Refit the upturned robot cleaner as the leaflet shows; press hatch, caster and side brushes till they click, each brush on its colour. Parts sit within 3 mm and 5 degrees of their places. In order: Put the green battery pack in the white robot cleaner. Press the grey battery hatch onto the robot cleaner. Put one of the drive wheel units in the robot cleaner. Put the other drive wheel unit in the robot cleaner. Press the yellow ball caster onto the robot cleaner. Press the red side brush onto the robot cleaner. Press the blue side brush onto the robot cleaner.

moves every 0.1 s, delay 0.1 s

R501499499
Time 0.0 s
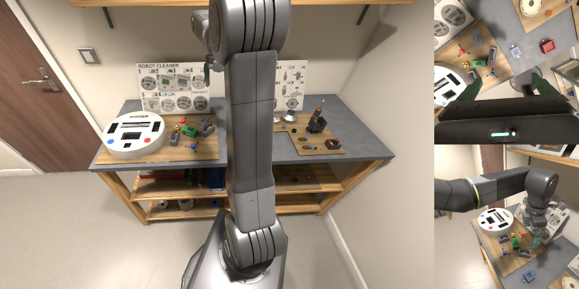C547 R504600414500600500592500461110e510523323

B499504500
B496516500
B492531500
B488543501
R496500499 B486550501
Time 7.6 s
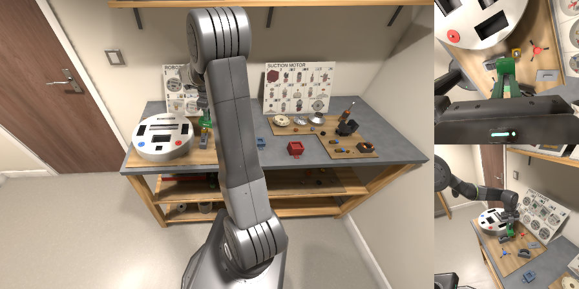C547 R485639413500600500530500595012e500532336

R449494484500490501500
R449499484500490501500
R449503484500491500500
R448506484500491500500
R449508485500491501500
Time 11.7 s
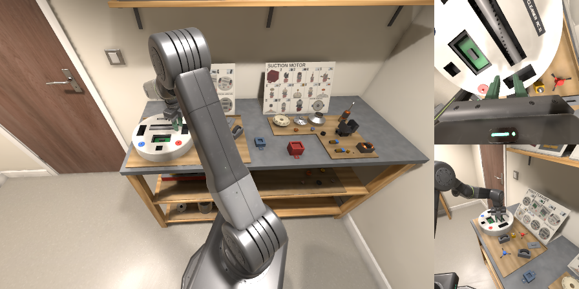C547 R453652412500600500546500589028e481541339

R530501516500518499500
R530501516500518499500
R530501515500518500500
R530502515500519500500
R530502516501519500500
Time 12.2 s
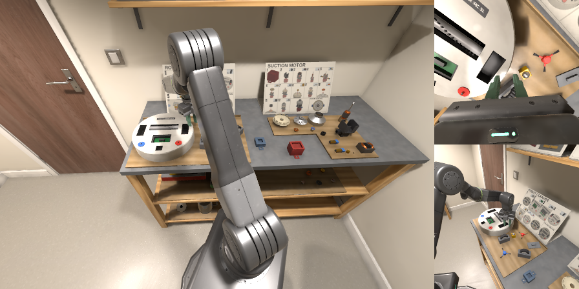C547 R470653421500600500574500567028e488543345

R530502516501518500500
R530502515500518500500
R530503515500518500500
R529503515500518500500
R529503516500519500500
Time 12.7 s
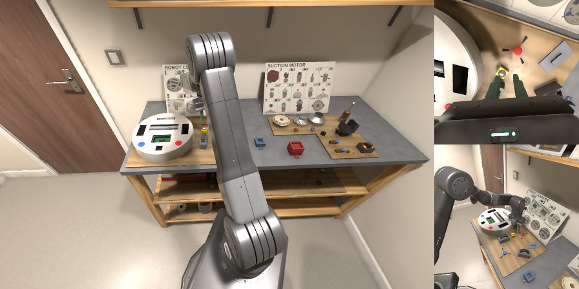C547 R486655430500600500593500537028e495546352

R530504516501519500500
R530505515501518500500
R529505515500518500500
R529506515500518500500
R529506515500518499500
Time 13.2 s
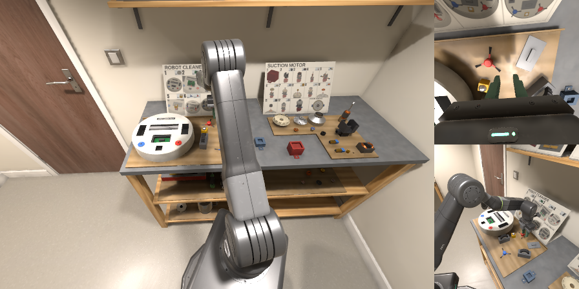C547 R504658440500600500600500498028e504552360

R529507515500518499500
R528509515501518500500
R524511512501519500500
R517511508500517500500
R509507503500510500500
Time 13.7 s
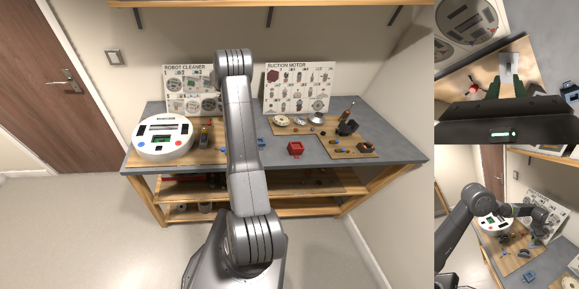C547 R517663447500600499594500466028e510559366

hold
hold
hold
R500509499
R499519499501500501500
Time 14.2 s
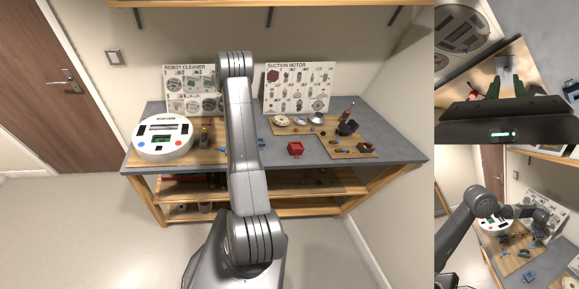C547 R518665448500600500592500461028e511560367

R499519499
R501512499
R501506499
hold
hold
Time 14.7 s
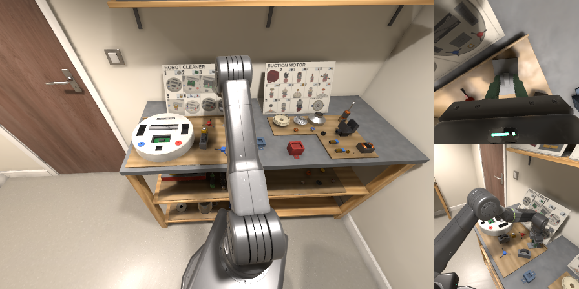C547 R518673448499600500592501461028e511564370

R500499499500500500472
hold
hold
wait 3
R501497498
R500490498500502500500
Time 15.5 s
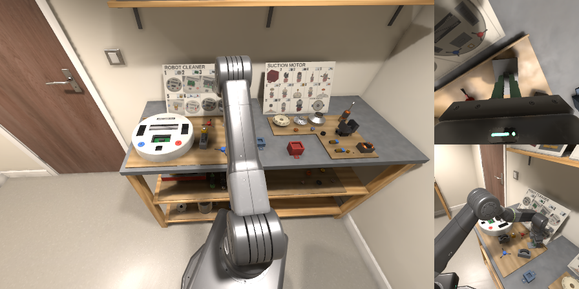C547 R518673448500600500592500461011e511564370

R497481497500504500500
R487474491500507500500
R476471484500510500500
R466473479500512500500
R461477476500513500500
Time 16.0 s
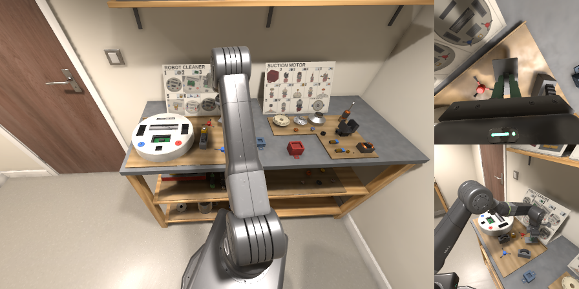C547 R508660442500600500585500447011e506554362

R458481475500513500500
R458484475500514500500
R458487474500515500500
R457488474500516501500
R456490474500516501500
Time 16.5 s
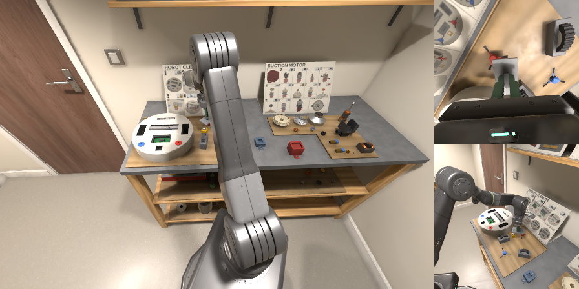C547 R484652429500600501567500426011e495544350

R456491474499516501500
R456493473499516500500
R456494473500516500500
R456496473500516501500
R456496474500516501500
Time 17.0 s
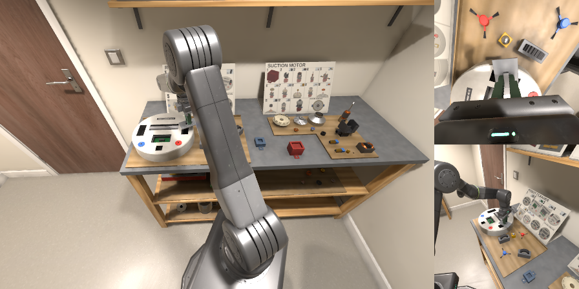C547 R459648415500600500541500409011e485540340

R456498474500515500500
R456501474500514500500
R458505474500513501500
R462509477500512501500
R474512483500512500500
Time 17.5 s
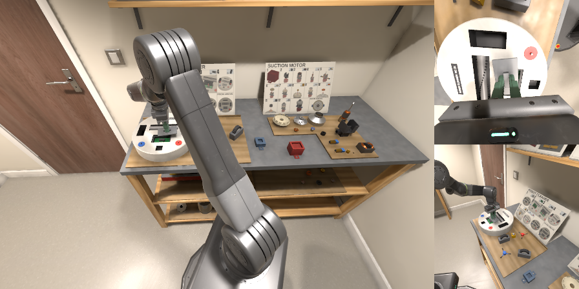C547 R437650403500600500517500401011e476541334

R485513490500511500500
R494508496500506501500
hold
R501499499
hold
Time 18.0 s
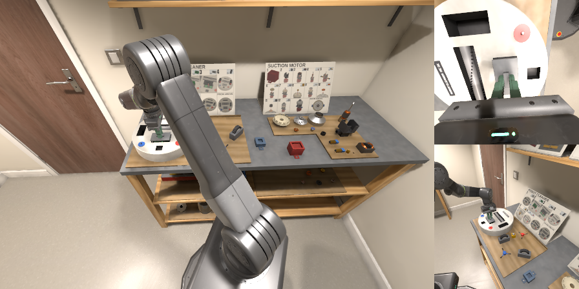C547 R431654399500600500505500400011e471543333

hold
R501501499496500502500
R501503498493500503500
R501504499495500502500
R501504499
R502502499
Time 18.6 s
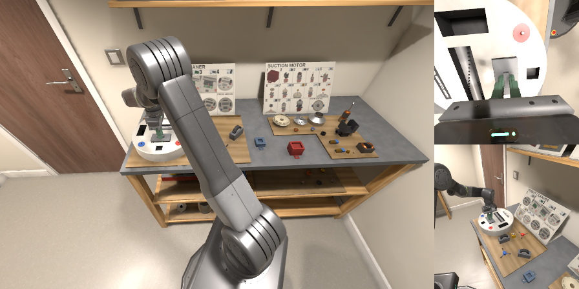C547 R431656399497600493505494400011e471545336

R503500499
R502500499500500498500
R501500500500500497500
R500500501500500497500
R500499502501500499500
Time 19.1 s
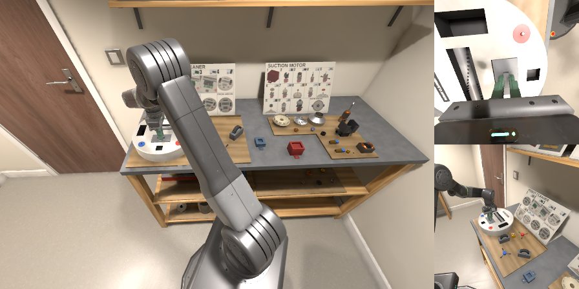C547 R432657399499600493505493400011e470546336

R500501501504500500500
R501503499507500501500
R501507499505500501500
R501509499
R501511498
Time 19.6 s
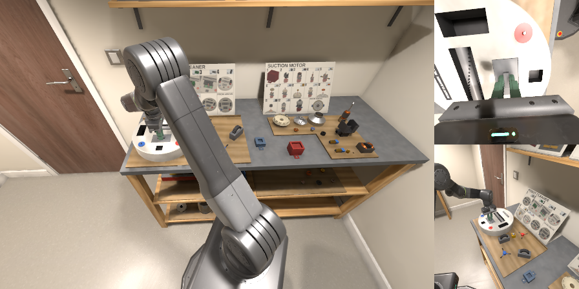C547 R431658399500600500505500400011e470545335

hold
R501507499
R501503499
R501500499
R501498499
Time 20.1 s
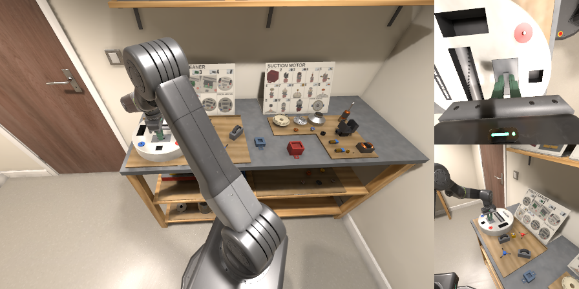C547 R431658399500600500505500400011e470544334

R501497499
hold
hold
R501497499500500500513
hold
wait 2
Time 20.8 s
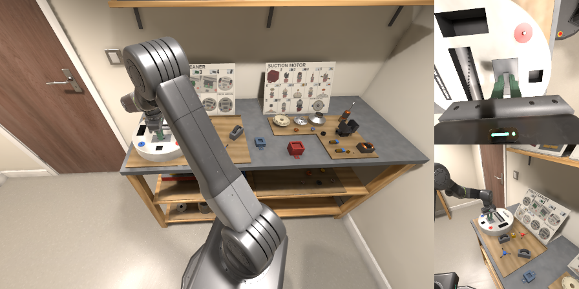C547 R431658399500600500505500400023e470544334

hold
hold
R501496499500499500500
R501488499
R508484501500497500500
R520486504500493500500
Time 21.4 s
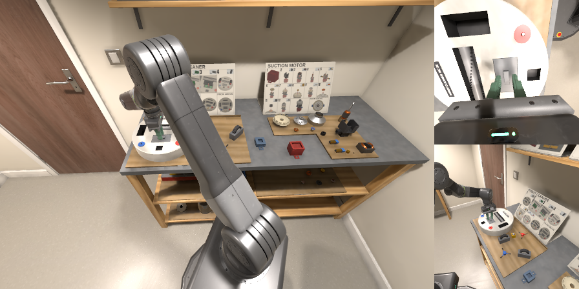C547 R432654399500600500506500400024e471543333

R534490507500491500511
R546493509500490500500
R553494511500489500500
R554496512500489500500
R554497511500488499500
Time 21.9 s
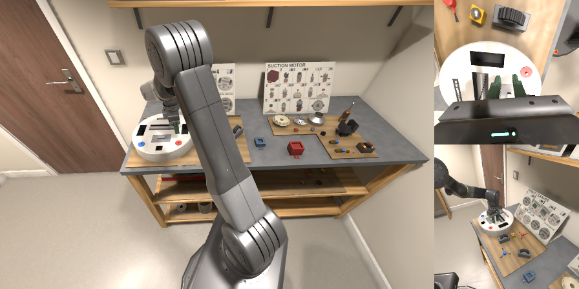C547 R454650404499600500525500403034e482537334

R554498511500487499500
R554498511500487500500
R554499512500487500500
R554500512501487499500
R554501512501487499500
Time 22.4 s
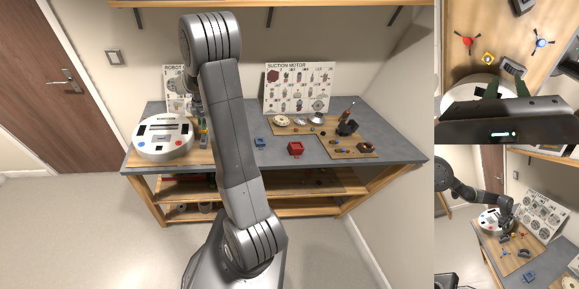C547 R487650412500600500550500413035e498534339

R554501511500488500500
R554503511500488500500
R553504511500489499500
R552506511500490499500
R544509508500490500500
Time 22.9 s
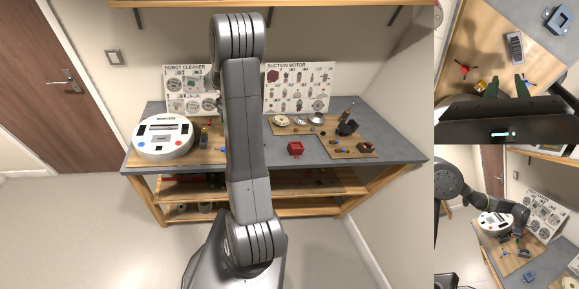C547 R513651418500600500567500425035e509536344

R532511506501490500500
R518509503501493499500
R507504500500497499500
hold
hold
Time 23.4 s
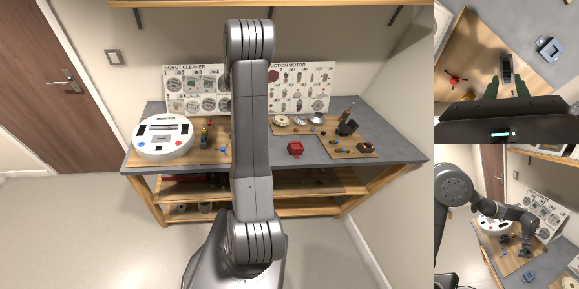C547 R525656420500600500575500434035e515539349

hold
hold
R500499499
hold
R500499499
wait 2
R501509499
R501518498
R501519498
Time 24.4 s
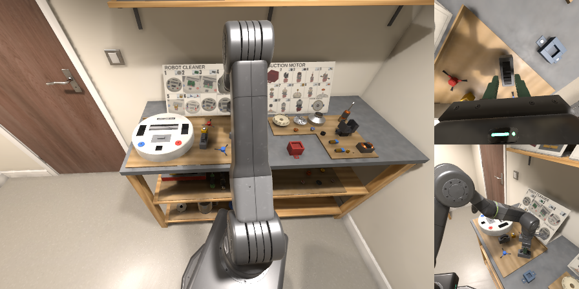C547 R525659420500600500575500434035e515540350

R501513499
R501506499
hold
R500499499
R500499499500499500465
hold
